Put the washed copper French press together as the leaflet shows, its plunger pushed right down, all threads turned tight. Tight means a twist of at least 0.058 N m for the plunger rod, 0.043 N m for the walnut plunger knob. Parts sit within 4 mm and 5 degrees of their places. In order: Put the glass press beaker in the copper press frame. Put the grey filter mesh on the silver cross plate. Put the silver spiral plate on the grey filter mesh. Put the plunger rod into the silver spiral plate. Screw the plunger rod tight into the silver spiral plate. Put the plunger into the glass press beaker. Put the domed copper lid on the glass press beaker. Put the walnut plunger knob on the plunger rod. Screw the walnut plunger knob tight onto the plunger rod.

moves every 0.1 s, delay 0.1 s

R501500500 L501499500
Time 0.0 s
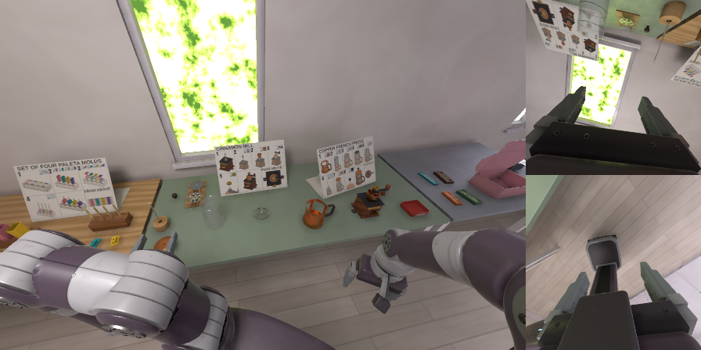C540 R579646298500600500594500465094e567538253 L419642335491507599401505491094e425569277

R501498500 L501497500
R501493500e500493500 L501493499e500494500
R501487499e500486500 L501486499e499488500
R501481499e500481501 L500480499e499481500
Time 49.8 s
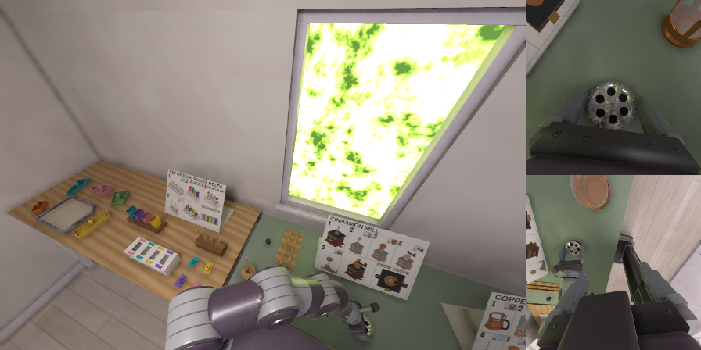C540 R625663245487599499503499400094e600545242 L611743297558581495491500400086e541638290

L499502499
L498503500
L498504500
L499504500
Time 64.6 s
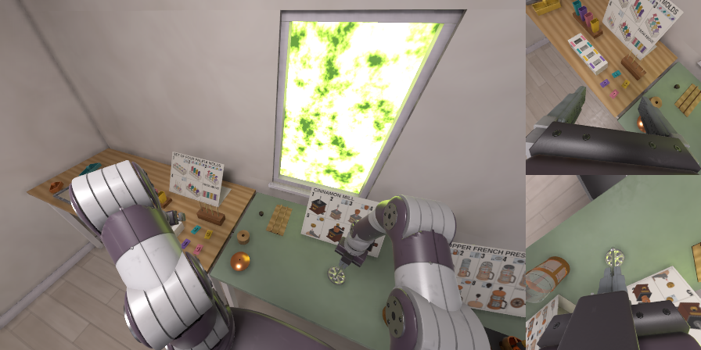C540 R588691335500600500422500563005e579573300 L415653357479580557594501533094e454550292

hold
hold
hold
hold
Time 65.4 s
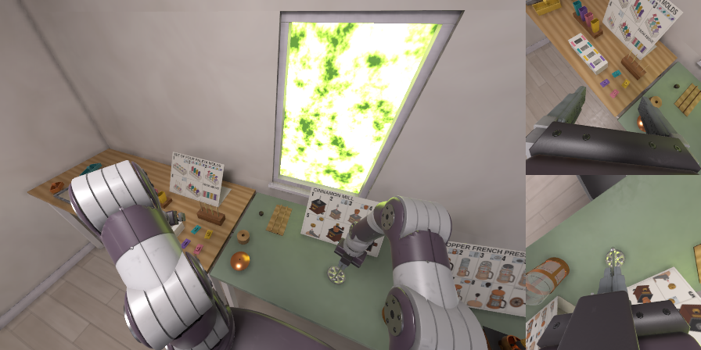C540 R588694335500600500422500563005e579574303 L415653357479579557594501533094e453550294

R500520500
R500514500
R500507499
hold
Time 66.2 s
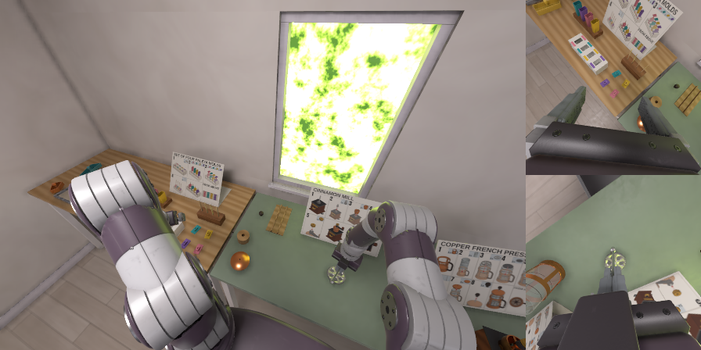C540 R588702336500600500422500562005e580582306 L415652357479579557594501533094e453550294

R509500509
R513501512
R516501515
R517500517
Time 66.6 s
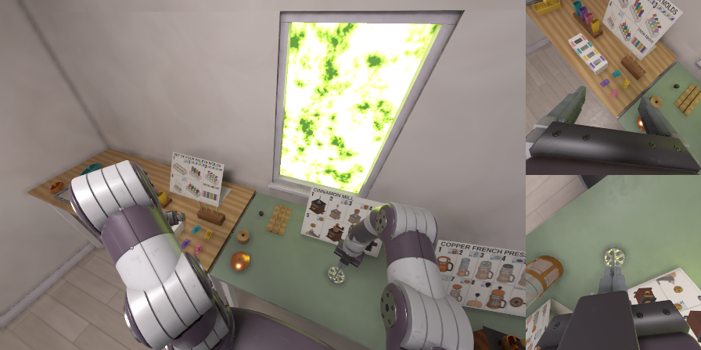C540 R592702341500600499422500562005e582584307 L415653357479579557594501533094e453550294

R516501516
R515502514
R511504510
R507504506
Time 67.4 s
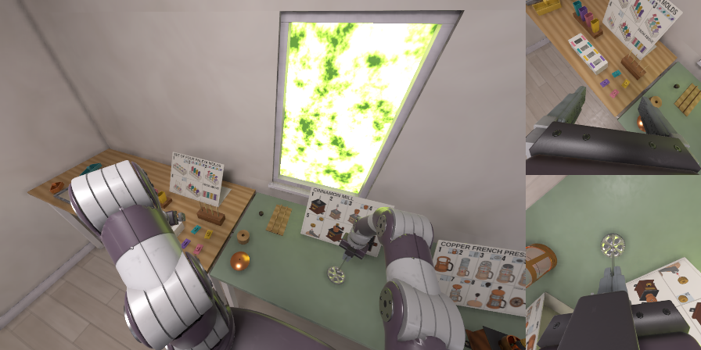C540 R599705349500600500422500562005e586592309 L415653357479579557594501533094e453550294

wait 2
R501499499
R502500499
R501503499
R500504498
R500505498
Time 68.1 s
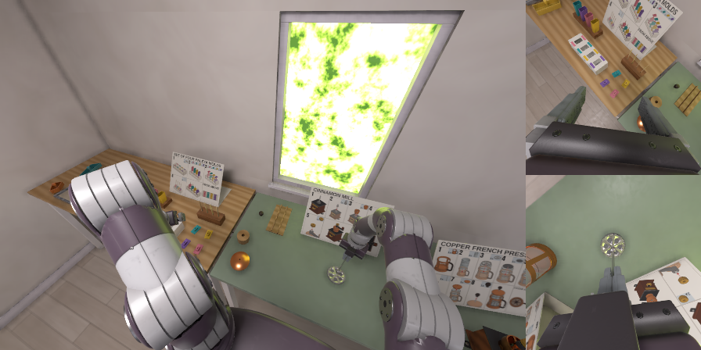C540 R600705349500600500422500562005e586593309 L415653357479579557594501533094e453550294

R500505498
R501504499
R500499499
hold
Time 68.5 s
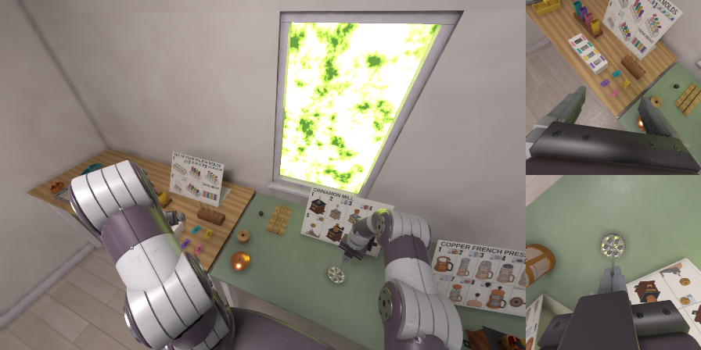C540 R600707349500600500422500562005e586594310 L415653357479579557594501533094e453550294

hold
R501499498
hold
hold
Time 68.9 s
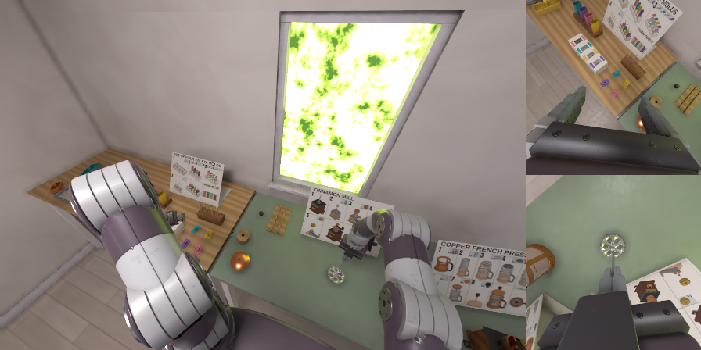C540 R599707349500600500422500562005e586594309 L415653357479579557594501533094e453550294

hold
R500497499
R500496499
R500497498
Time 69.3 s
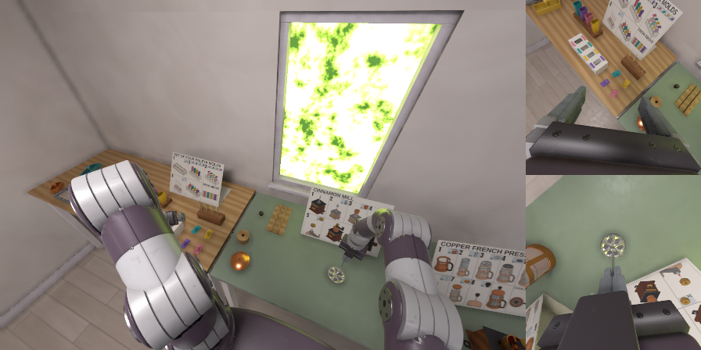C540 R600706349500600500422500562005e586593309 L415652357479579557594501533094e453550294

R501499497
R501501498
R501503499
R500504499
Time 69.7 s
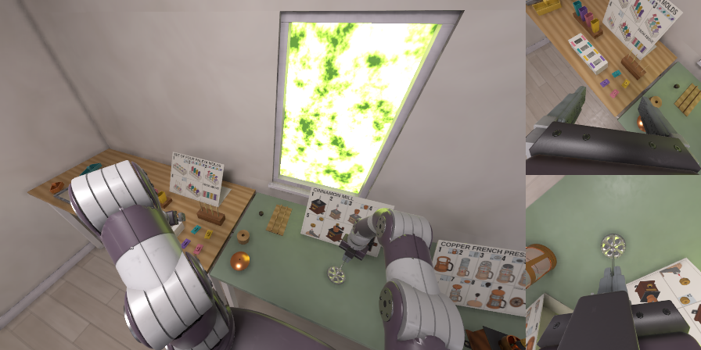C540 R600707349500600500422500562005e586594309 L415652357479579557594501533094e453550294

R500504498
R500499498
hold
hold
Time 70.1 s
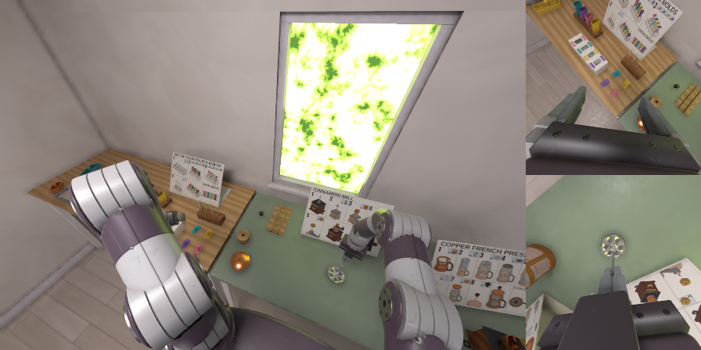C540 R600707349500600500422500562005e586594310 L415653357479579557594501533094e453550294

hold
hold
hold
R500498499
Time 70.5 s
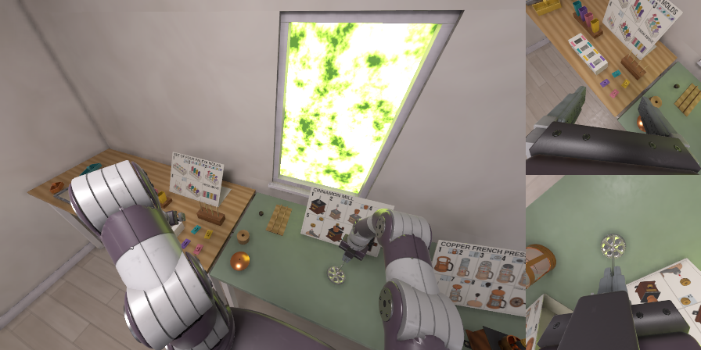C540 R600707348500600500422500562005e586594309 L415652357479579557594501533094e453550294

R501497499
R501496499
R500497499
R500500499
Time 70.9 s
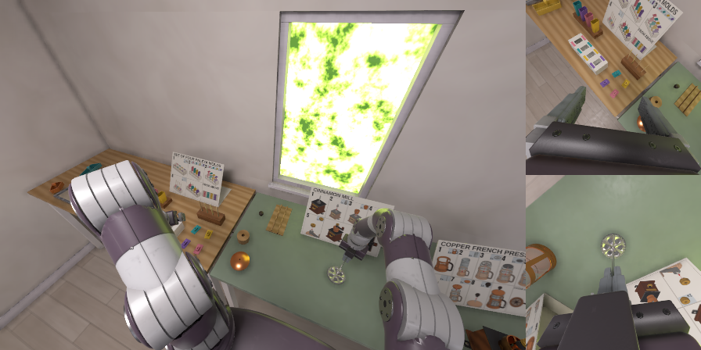C540 R600706348500600500422500562005e586593309 L415653357479579557594501533094e453550294

R500502499
R500504499
R500504499
R500499499
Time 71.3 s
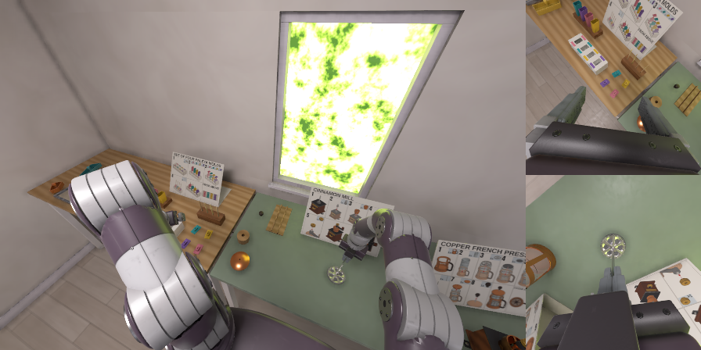C540 R600707349500600500422500562005e586594309 L415652357479579557594501533094e453550294

hold
hold
hold
hold
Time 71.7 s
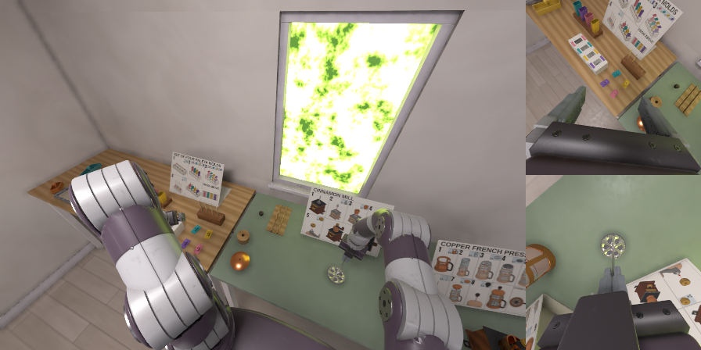C540 R599707349500600500422500562005e586594309 L415653357479579557594501533094e453550294

hold
hold
R501498498
R501496498
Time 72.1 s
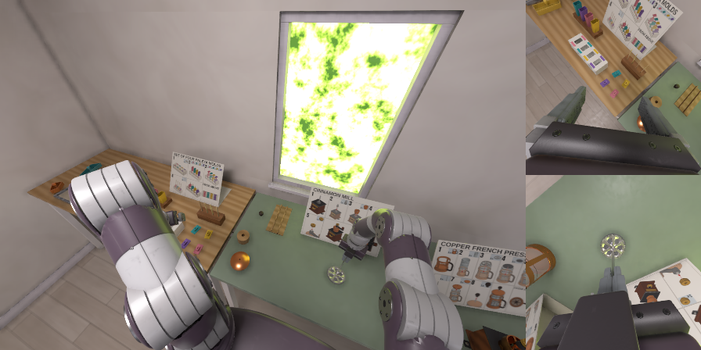C540 R599707349500600500422500562005e586594309 L415652357479579557594501533094e453550294

R500496498
R499498498
R499501498
R500503498
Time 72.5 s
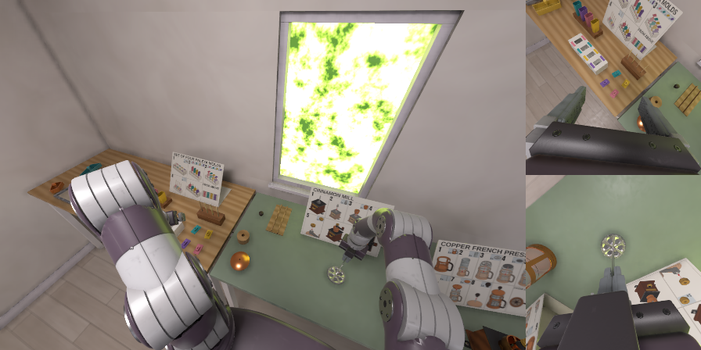C540 R599706348500600500422500562005e586593309 L415653357479579557594501533094e453550294

R501504499
R501504499
R500499498
R500499498
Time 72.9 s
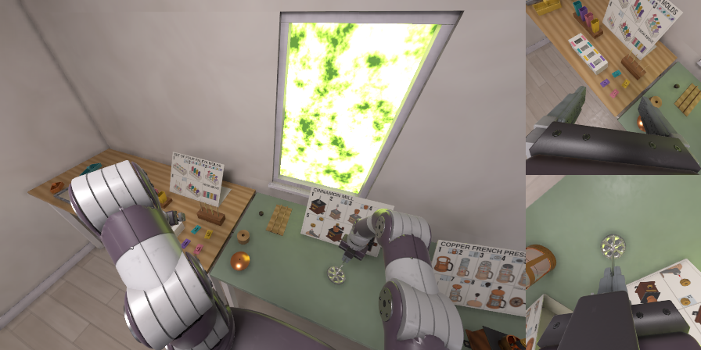C540 R600707349500600499422500562005e586594310 L415653357479579557594501533094e453550294

hold
hold
hold
hold
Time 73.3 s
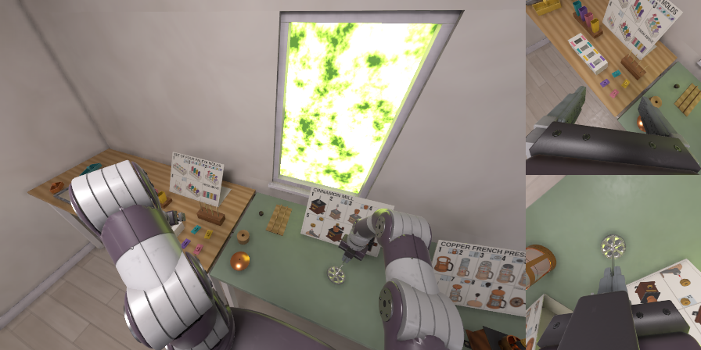C540 R599707348500600500422500562005e586594309 L415653357479579557594501533094e453550294

R501498499
hold
R501498500
R501498500
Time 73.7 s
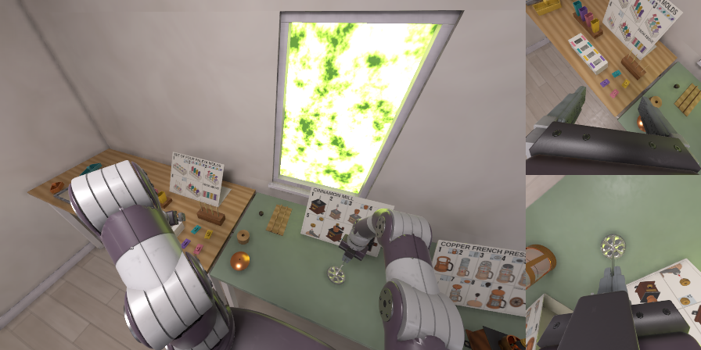C540 R599707348500600500422500562005e586593309 L415652357479579557594501533094e453550294

R501499500
hold
hold
hold
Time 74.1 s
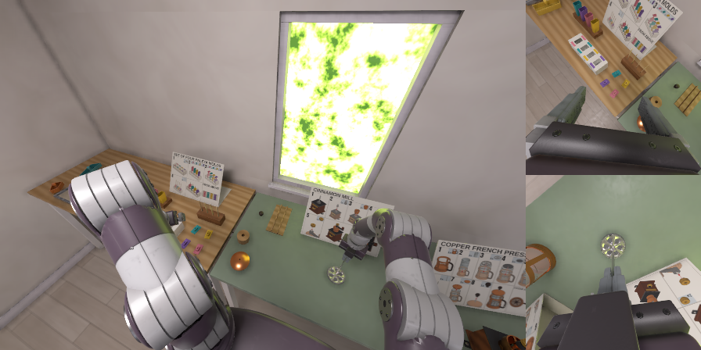C540 R600707349500600500422500562005e586594309 L415653357479579557594501533094e453550294

R500500499
R500501499
R500501499
R500501499
R500501499500506500500
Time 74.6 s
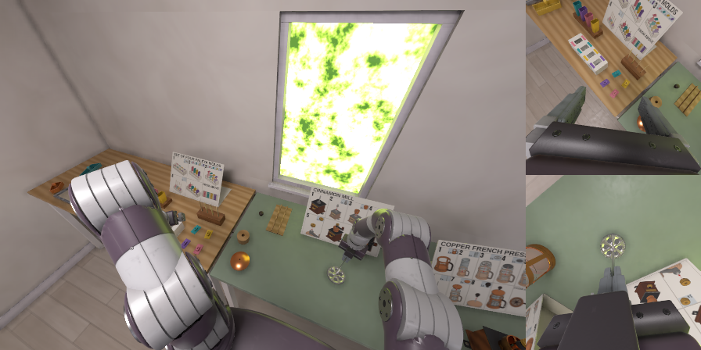C540 R599707349500600500422500562005e586594309 L415653357479579557594501533094e453550294

R501501499500517500500
R501501499501529499500
R500501498500540499500
R500501499500545500500
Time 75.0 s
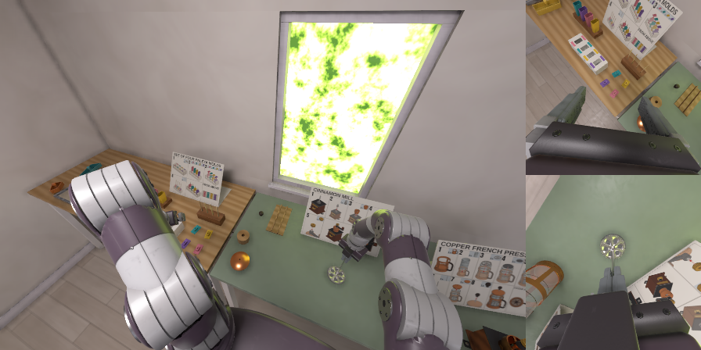C540 R600708349500600500444500583005e586595309 L415653357479579557594501533094e453550294

R500501499500547500500
R501501499500527500500
R500501498500490500500
R500501498500462500500
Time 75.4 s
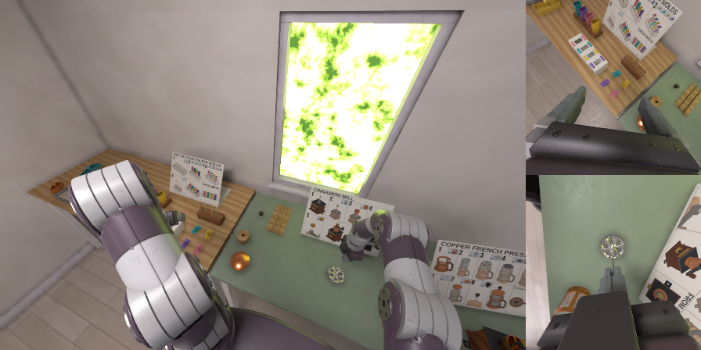C540 R600709349500600500488500599005e586596310 L415653357479579557594501533094e453550294

R500501499501453500500
R500501499501457500500
R501501499500464500500
R500500499500475501500
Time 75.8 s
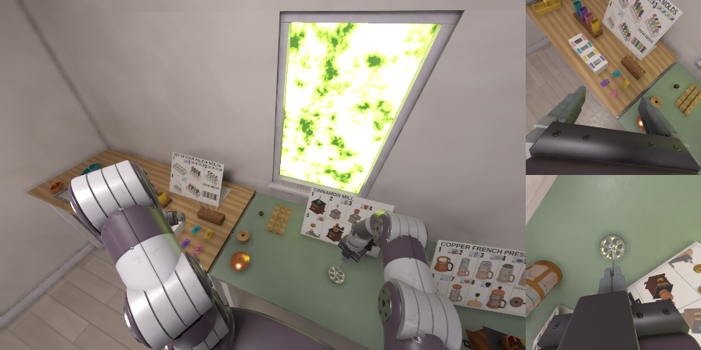C540 R599710349501600500432500574005e586596310 L415653357479579557594501533094e453550294

R501500498500489500500
R501500498500497500500
hold
hold
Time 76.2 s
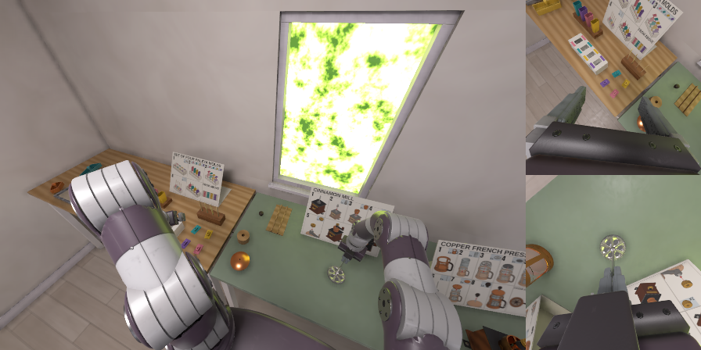C540 R600710349500600500421500562005e586596310 L415653357479579557594501533094e453550294

hold
R501500499500525500500
R501500499500550500500
R500500499500561500500
R500500499500561500500
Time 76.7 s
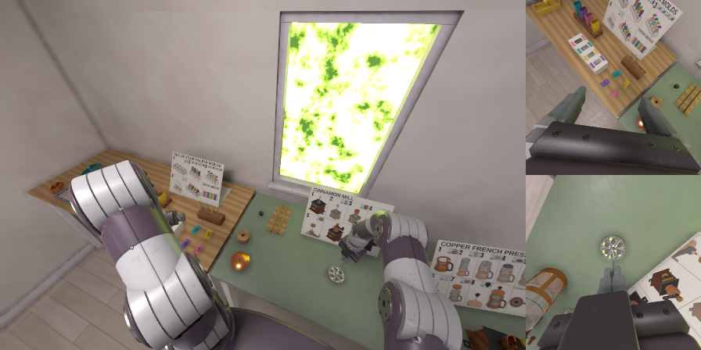C540 R600710349500600500468500595005e586596310 L415653357479579557594501533094e453550294

R500500499500560500500
R500500499500561500500
R500500499500561500500
R500501499500560500500
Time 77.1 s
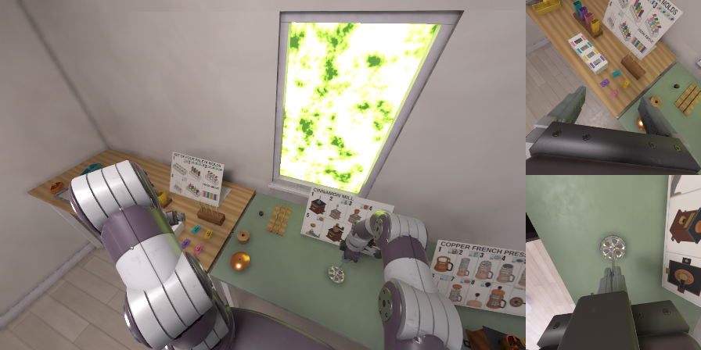C540 R599710349500600500553500585005e586597310 L415652357479579557594501533094e453550294

R500501499500561500500
R500501499500561500500
R500501499500560500500
R501501499500560500500
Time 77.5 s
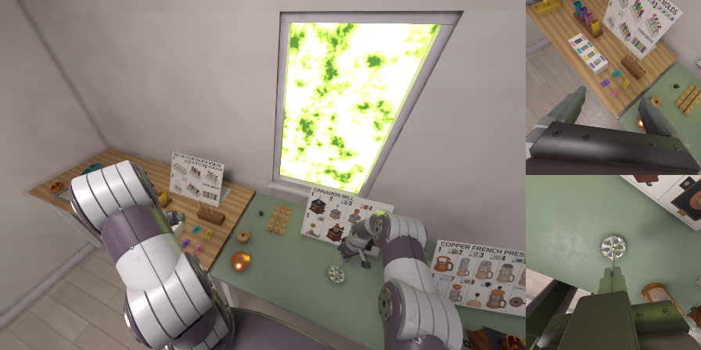C540 R599710349501600500597499523005e586597310 L415652357479579557594501533094e453550294

R500501499500561500500
R500501499500561500500
R500501498501561500500
R501501498501560500500
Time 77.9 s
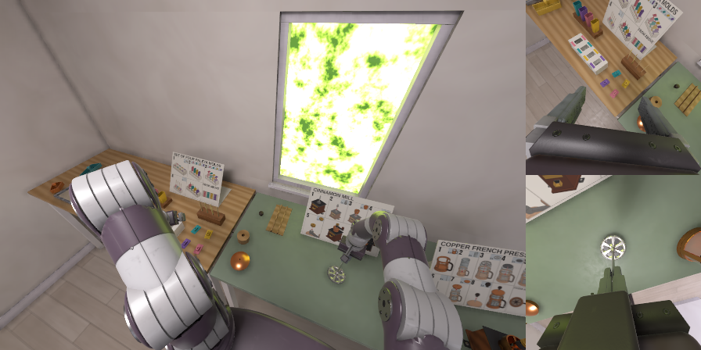C540 R599710349500600499579499439005e586597310 L415653357479579557594501533094e453550294

R501501499500561500500
R500501499500561500500
R500501499500561500500
R500501498500561500500
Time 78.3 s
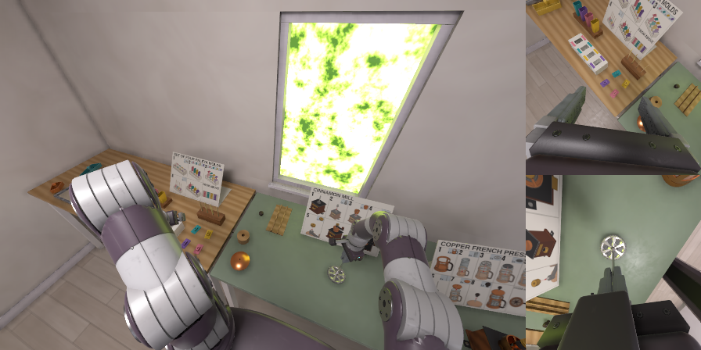C540 R599710349500600500491500400005e586597310 L415653357479579557594501533094e453550294

R500501498500560500500
R500501498500561500500
R500501498500561500500
R500501498500557500500
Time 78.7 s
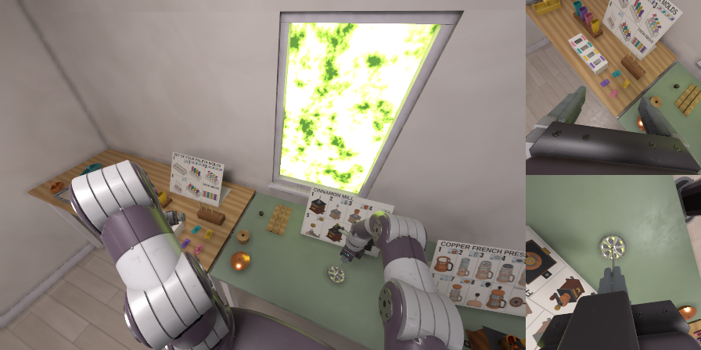C540 R599710349500600500417500444005e586597309 L415653357479579557594501533094e453550294

R500501498500536500500
hold
R500501498500502500500
hold
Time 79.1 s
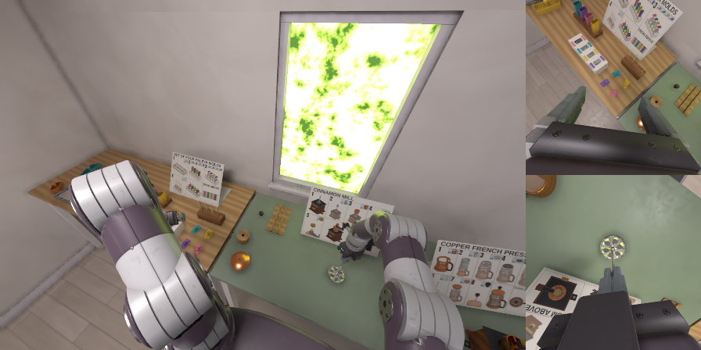C540 R599710349500600500404500473005e586597309 L415653357479579557594501533094e453550294

hold
R500500498500475501510
R500500498500450501500
R500499499501439500500
R500499499501439500500
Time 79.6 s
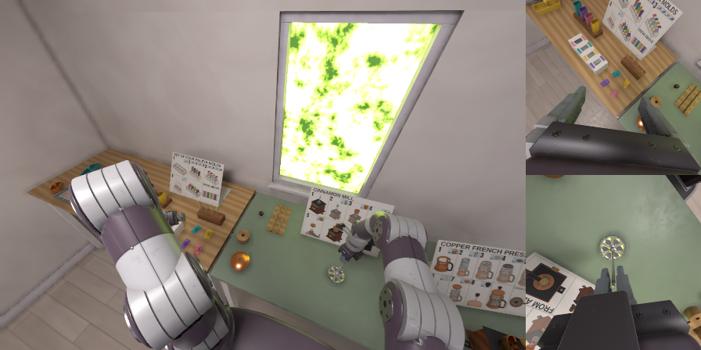C540 R599710349500600500425500433015e586597309 L415652357479579557594501533094e453550294

R500499499500439500500
R500499499500440500500
R500499499500439501500
R501499499500439501500
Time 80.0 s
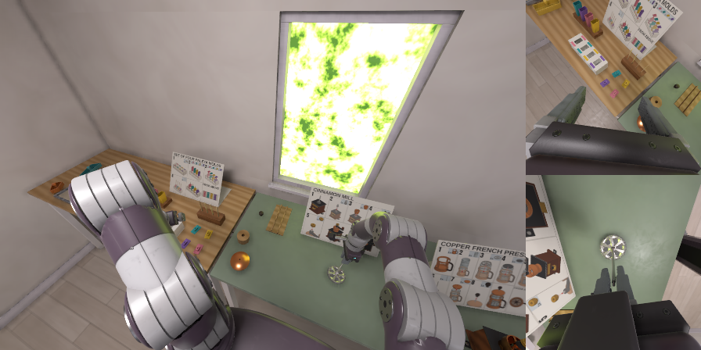C540 R599710349500600500504500400015e586597309 L415652357479579557594501533094e453550294

R501499498500439500500e501498503 Le500501500
R501499498501439500500
R500500498501439500500
R500500499500440500500
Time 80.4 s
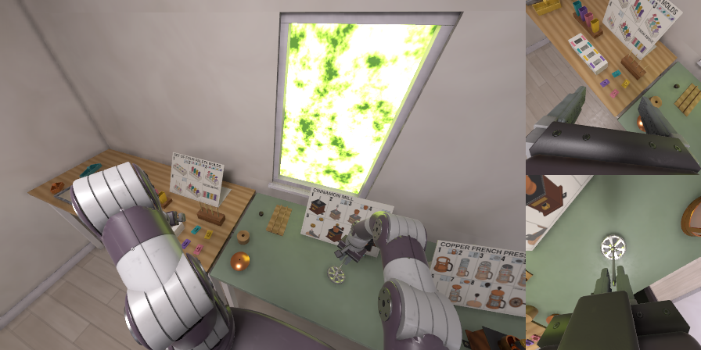C540 R599711349500600500574500433015e586597310 L415653357479579557594501533094e453550294

R500499499500440500500
R500499499500440500500
R501499499501439500500
R501499499501439500500
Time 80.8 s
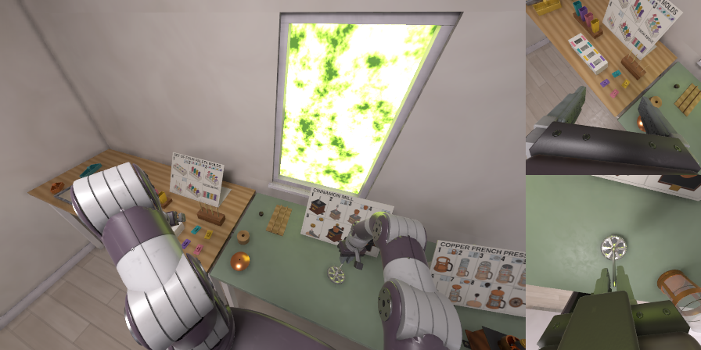C540 R599711349500600500599500514015e586598310 L415653357479579557594501533094e453550294

R501499498500439500500
R500499498500439500500
R500499499501439500500
R500499499501439500500
